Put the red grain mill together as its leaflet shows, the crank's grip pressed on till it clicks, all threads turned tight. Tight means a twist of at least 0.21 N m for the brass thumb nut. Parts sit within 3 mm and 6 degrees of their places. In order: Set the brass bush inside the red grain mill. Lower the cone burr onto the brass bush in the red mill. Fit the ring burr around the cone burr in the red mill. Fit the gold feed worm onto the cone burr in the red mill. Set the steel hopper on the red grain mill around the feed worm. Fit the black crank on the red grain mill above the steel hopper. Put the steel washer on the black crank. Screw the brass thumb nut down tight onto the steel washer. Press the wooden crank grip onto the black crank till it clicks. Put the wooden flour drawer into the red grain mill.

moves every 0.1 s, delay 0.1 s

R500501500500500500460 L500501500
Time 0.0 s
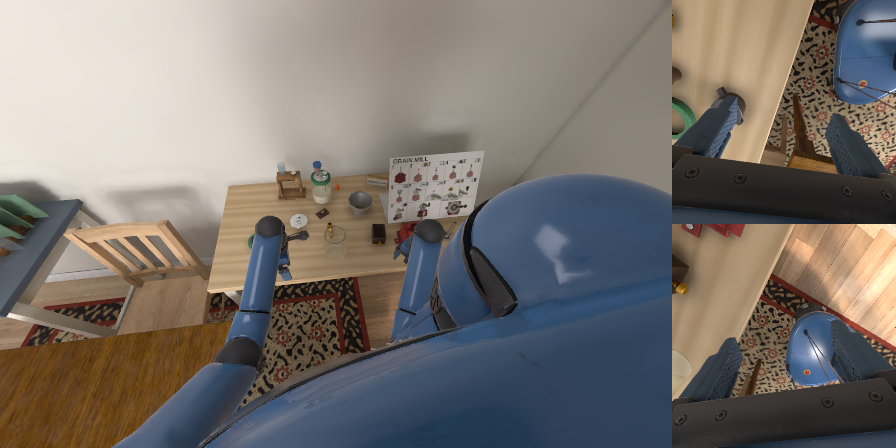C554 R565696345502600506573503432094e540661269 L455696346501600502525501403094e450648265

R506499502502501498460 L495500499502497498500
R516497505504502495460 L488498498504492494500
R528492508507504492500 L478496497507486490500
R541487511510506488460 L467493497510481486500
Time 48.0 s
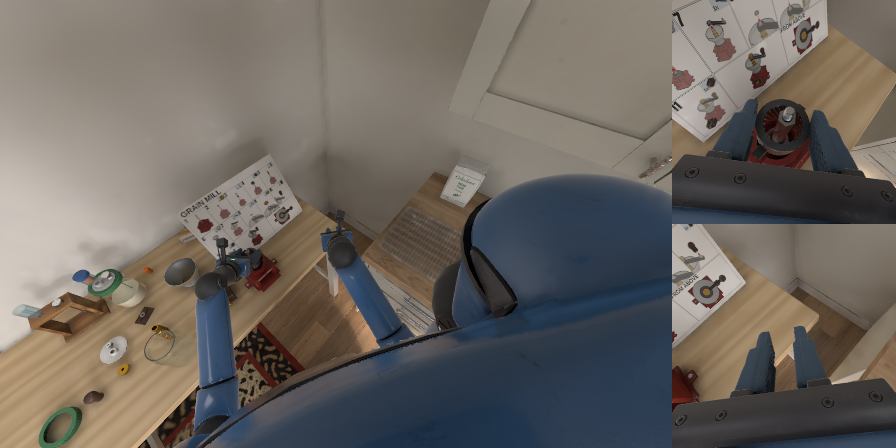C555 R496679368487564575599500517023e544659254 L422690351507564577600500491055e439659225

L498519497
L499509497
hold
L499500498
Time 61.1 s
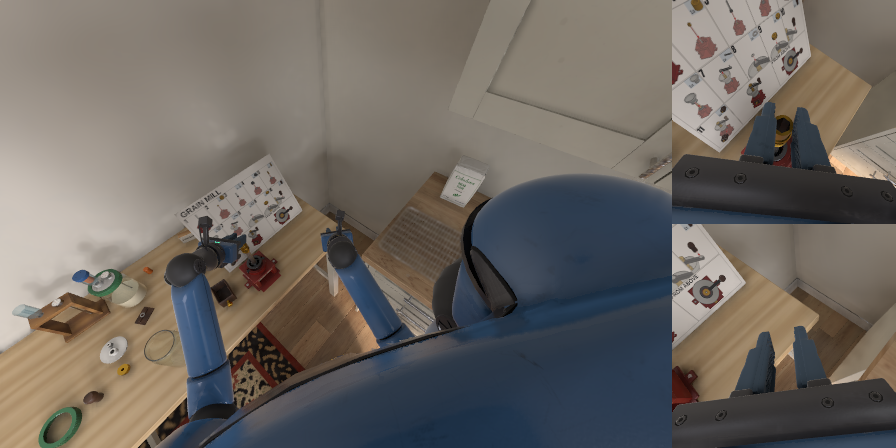C555 R496679368487564575599500517023e544659254 L422663351511564576599502484021e436657231

L500501498
L500503498
L499506498
L499507498
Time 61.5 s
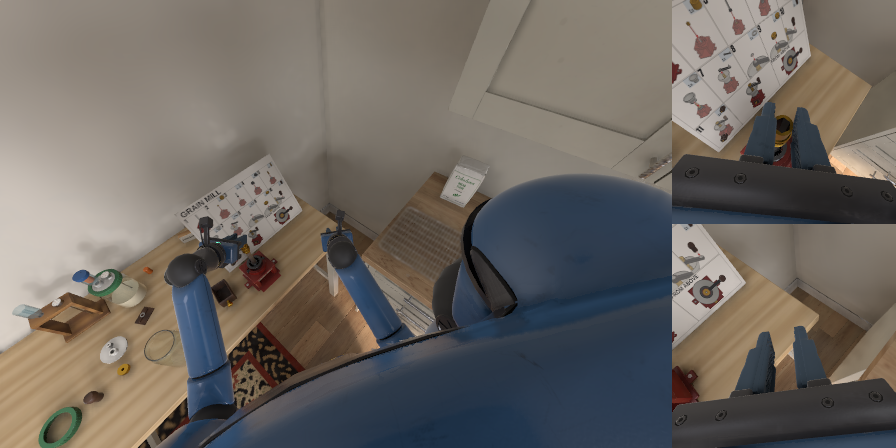C555 R496679368487564575599500517023e544659254 L423664351511564576599502484021e436657231

L499504497
hold
hold
L499501498
L499502498
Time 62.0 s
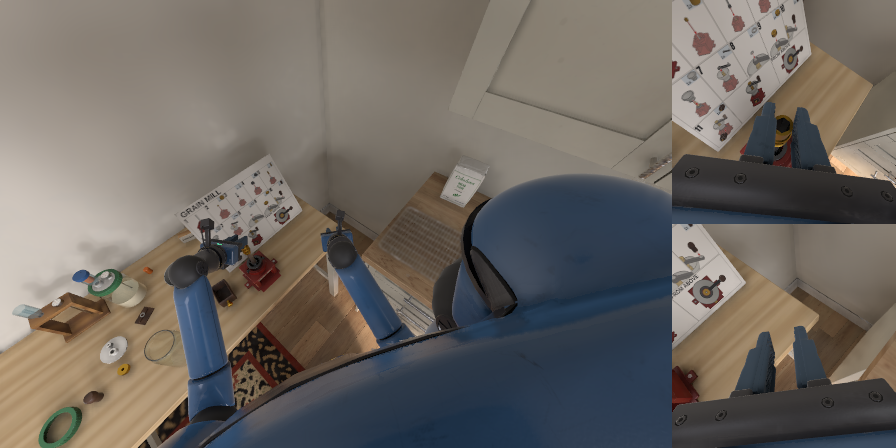C555 R496679368487564575599500517023e544659254 L423665350511564576599502484021e437658231

L499510498
L499519498
L499525498
L499527498
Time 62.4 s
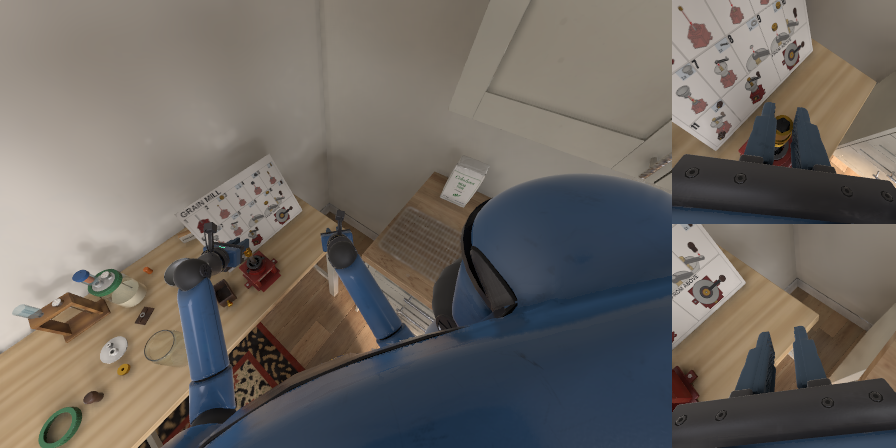C555 R496679368487564575599500517023e544659254 L423671351511564576599502484021e437658229

L499527497
L499525497
L499520498
L499514498
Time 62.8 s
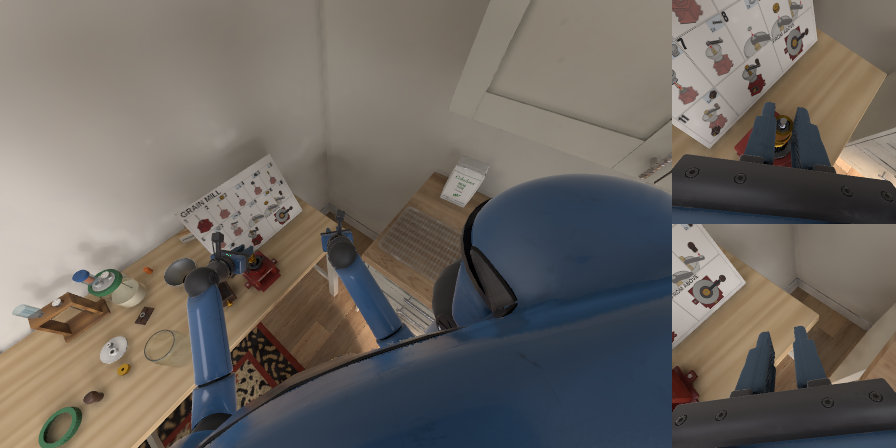C555 R496679368487564575599500517023e544659254 L423682350511564576599502484021e438659227

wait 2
L499500498
hold
L499501498500500500513
hold
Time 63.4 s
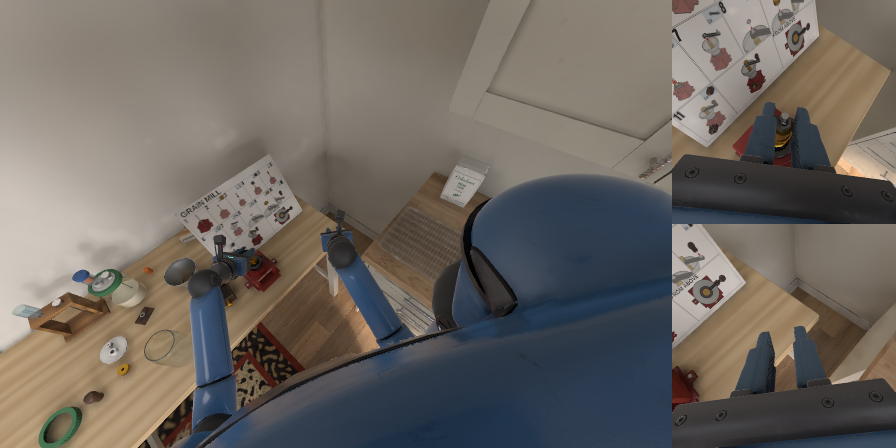C555 R496679368487564575599500517023e544659254 L423684350511564576599502484021e438659226

hold
hold
hold
hold
L498499496
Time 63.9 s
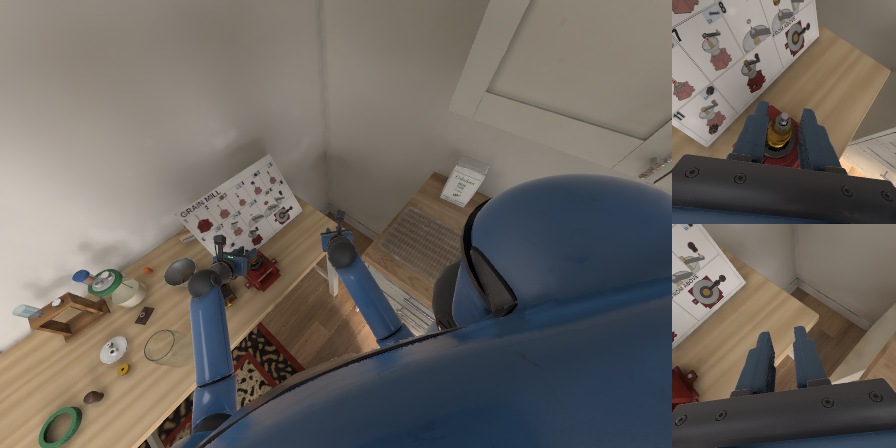C555 R496679368487564575599500517023e544659254 L423684350511564576599502484034e438659226

L497493489
L496487482
L495484477500499499500
L491483477500498498500
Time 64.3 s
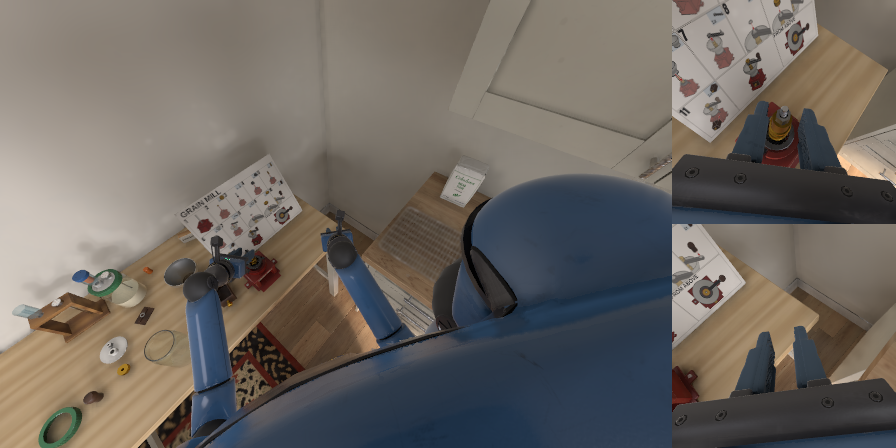C555 R496679368487564575598500517023e544659254 L422681347511564576599502485034e439659223

L476484482500494499500
L460486487501490500494
L447490492502487500500
L440493494503486501500
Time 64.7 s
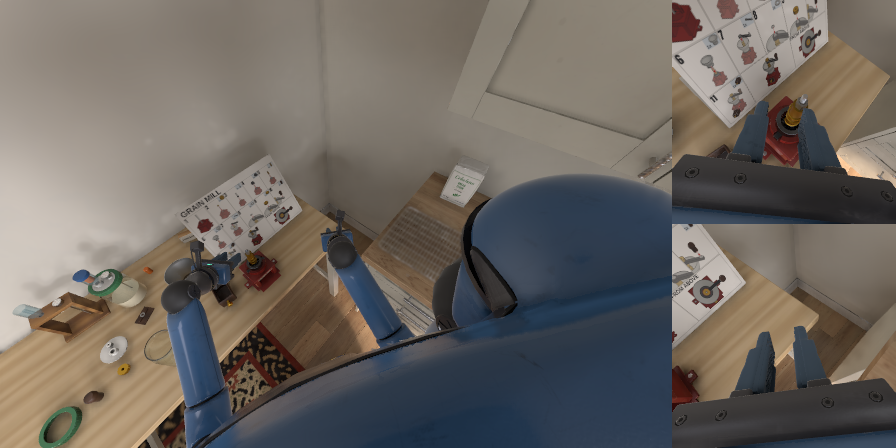C555 R495679368487564575598500517023e543659254 L412673339505564577600501494034e439659220

L437495494503486502500
L436497494502485502500
L437500493501485501500
L437502492500486501500
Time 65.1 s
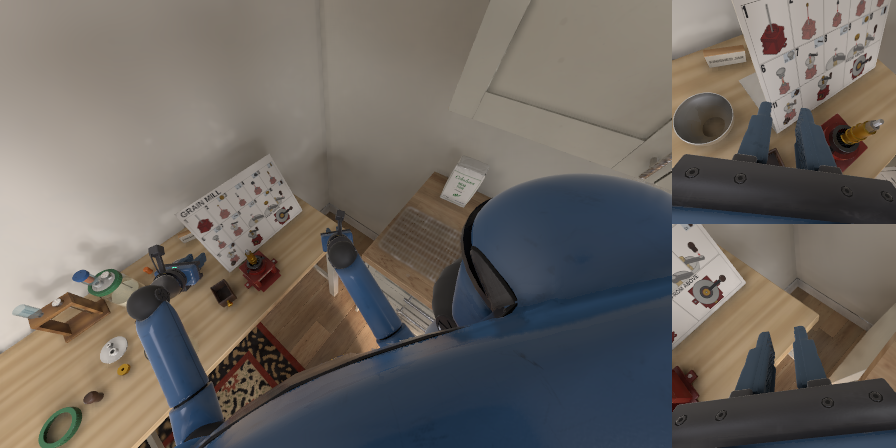C555 R496679368487564575598500517023e544659254 L386671337487561578599502515028e435659223

L438507491500487501500
L439510492499487500500
L442515492498488498500
L448518493498490497500
